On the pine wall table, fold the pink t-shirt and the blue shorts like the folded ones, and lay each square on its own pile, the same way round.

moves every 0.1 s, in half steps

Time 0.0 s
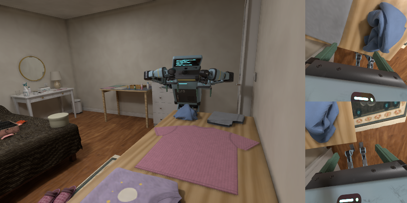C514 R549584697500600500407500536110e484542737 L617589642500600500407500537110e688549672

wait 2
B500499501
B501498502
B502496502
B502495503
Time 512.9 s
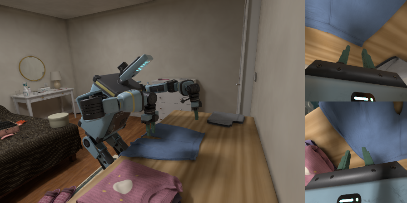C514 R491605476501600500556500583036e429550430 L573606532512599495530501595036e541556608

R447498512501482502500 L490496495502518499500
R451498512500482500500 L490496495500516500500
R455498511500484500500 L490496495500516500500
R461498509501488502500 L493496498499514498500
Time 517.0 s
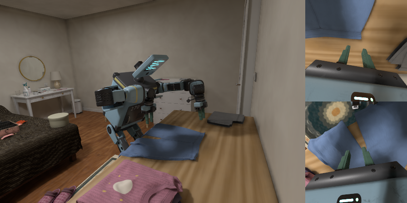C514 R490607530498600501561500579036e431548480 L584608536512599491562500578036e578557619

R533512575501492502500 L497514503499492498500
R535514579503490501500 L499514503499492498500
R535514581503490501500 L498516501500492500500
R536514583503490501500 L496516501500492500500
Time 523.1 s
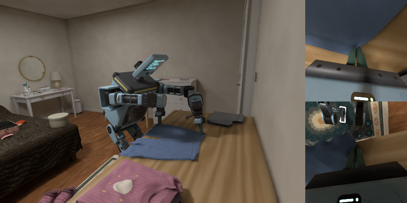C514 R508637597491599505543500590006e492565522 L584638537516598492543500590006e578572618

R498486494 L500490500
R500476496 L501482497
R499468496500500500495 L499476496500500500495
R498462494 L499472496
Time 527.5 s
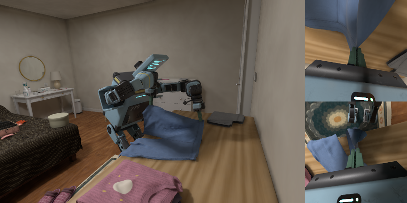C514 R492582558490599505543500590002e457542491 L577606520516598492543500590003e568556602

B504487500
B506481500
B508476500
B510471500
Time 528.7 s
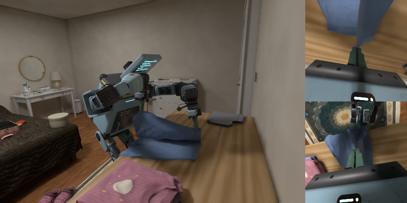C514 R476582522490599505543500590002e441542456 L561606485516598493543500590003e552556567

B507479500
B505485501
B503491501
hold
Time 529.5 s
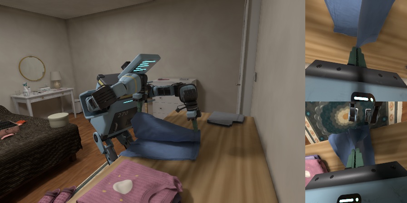C514 R474582517490599505543500590002e439542449 L558606480516598493543500590003e549556561

R493504488 L499502496
R486508475 L497502493
R479512463 L493504488
R477516457 L492504486
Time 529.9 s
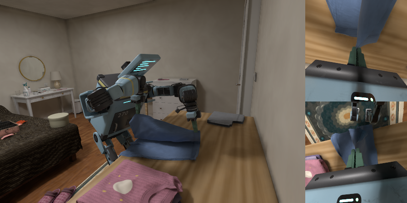C514 R470584511491599505543499590002e434544446 L557606478516598493543500590003e548557559

R476522454 L494508483
R475526452498500501500 L494510483500502500500
R474532450498502501500 L491512482
R476536449 L493512481
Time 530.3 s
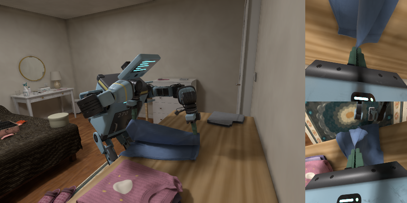C514 R465590500490599505544500590002e423550440 L556609474515599493543500590003e545558556

R477538451 L492516479
R478542455 L492518479
R480546458 L491520482
R481548462 L494522483
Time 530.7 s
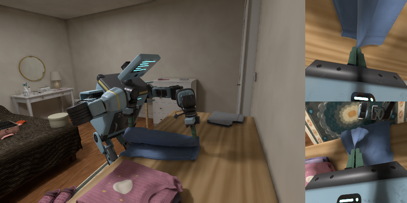C514 R461600491490599505544500590002e411558436 L554613470515599493543500590003e542560552

R485546467 L494522483
R489542470 L494520485
R491538476e468518495 L493518488
R491532482e476510499 L496516491
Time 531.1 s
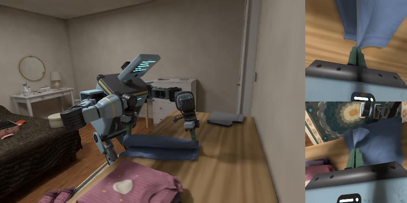C514 R458609485490599505544500590002e403563435 L553617467515599493543500590003e538563548

R495518491
hold
L500502500
hold
hold
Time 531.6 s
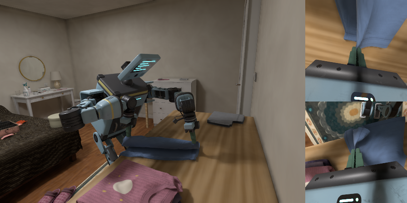C514 R458610484490599505544500590002e402564435 L553618466515599493543500590003e537563547

hold
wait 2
R498514494506500498500 L499508496
R496532489510500494500 L496520491
R494546483516502492500 L495530487
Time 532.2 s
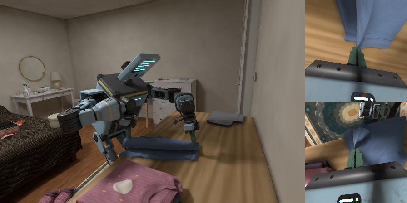C514 R457614483492599509544496590002e398567435 L552620466515599492543500590003e536564547

R493552481518502491500 L494532485
R495554481519502488500 L495536487
R495552482519502488500 L495538487
R494548483515502490500 L496536489
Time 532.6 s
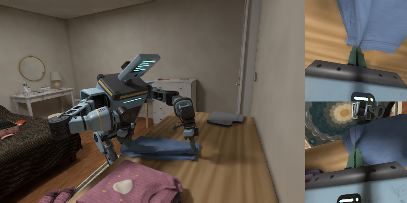C514 R456625479500597523544480587002e385573436 L551627463515599493543500590003e532569543

R494542485509502490500 L496530489
R496532489505502492500 L496524491e486518492
R497522493504500494500 L496520495
R500512496503500497500 L499510498
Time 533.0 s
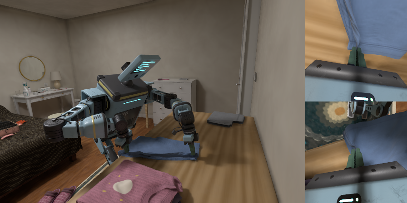C514 R455633476506596528544472586002e378577438 L550633461515599493543500590003e528573541

hold
R500502500
L500502500
hold
hold
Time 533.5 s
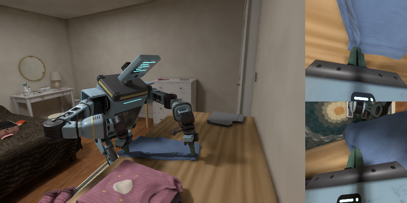C514 R455633476506596529544471585002e378577438 L550634461515599492543500590003e528573541

R500500500500500500510 L500500500500500500510
R500500500498500501506 L499500498498500501505
R499500498496500501505
R499500498494500502500 L499500498498502501505
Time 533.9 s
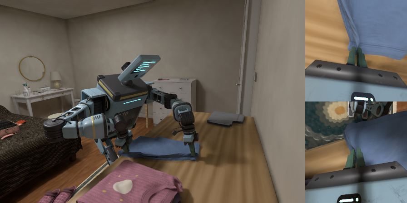C514 R455633476506596527544473586011e378577438 L550633460515598492543501590006e529573541

R499500496493500503510 L499500496496502501510
R499500496493498505500 L498500494
R498500494493498505505 L498500494496500501506
R497500493493500503500 L495500493
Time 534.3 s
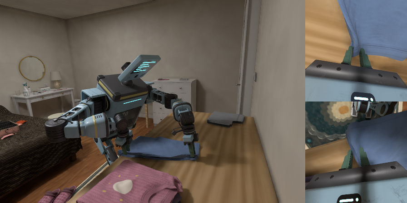C514 R455633475503598522544479588021e380577437 L550633459514598489544504590022e529573541

R497500493493500503503 L498500494498500501503
R495500493493500503500 L495500493496502501500
R495500491491500505500 L496500491494500502500
R494498490490498506500 L496500489494500502500
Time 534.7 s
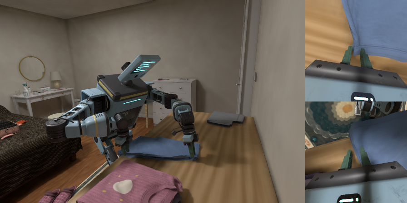C514 R454633473500599516544486589024e381577437 L549633458513598486544507589025e529573541

R494498485488498507503 L492498486495502504500
R494498483487500505500 L494496485493502505500
R492498486487500505500 L494496485493502503503
R495496491487498505500e511488496 L496496491494502502500
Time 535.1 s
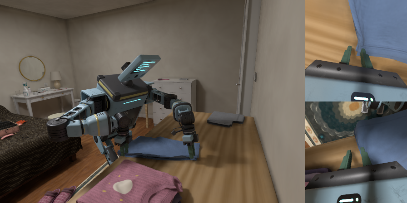C514 R452632470496600506544497590027e383576436 L547633455510598481545512588028e528573541

R498492494489498504500 L495494493494500502500
R500486496493500503500 L496488495496500501500
R504480499494500502503 L495482498496500501500
R504470499496500500500 L492474501
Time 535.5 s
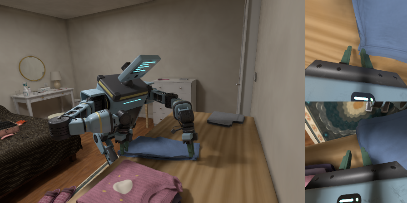C514 R453629469494600500543503590030e386574436 L546630454509597478545515588028e530572542

R506462500496500500500 L493470503498500501503
R508456499496500500500 L491464504498502501500
R508456499496500500500 L491464504498502501500
R504472499 L493476503499500503500
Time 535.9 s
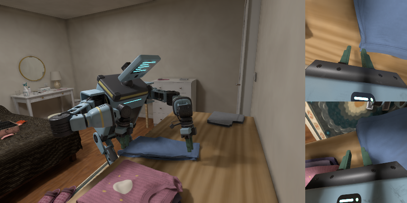C514 R454620469495600497543505590030e388570435 L544622455508597477546517587031e533568544

hold
L500500500500500500500
hold
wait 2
B499498501
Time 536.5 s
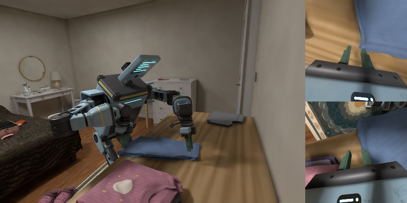C514 R454619469494600497544505590030e388570435 L544622455508597477546517587031e534568544

B496495503
B490491506
B485486510
B480481513
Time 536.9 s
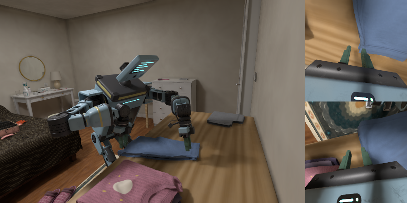C514 R451619469494600497542505591030e386570434 L541622457508597477544517588031e529568546

B476476516
B472472518
B469469521
B466467523
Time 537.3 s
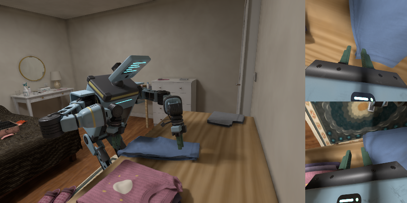C514 R440619470494600497537505593030e377570431 L531622462509597478539517590031e514568551

B464464524
B462462525
B461462526
R500500500 B461462526
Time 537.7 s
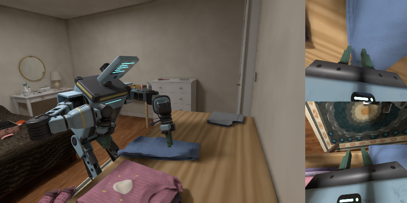C514 R425619470495600496530505595030e365570427 L517622469511597478532517593031e493568556

B462462525
B463463525
B465465524
B467468522
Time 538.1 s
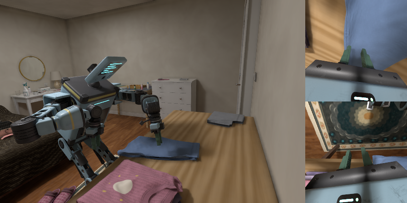C514 R411619469495600496523505597030e354570421 L502622475513597479525517595031e472568560

B470471519
B474474517
B478478515
B482483512
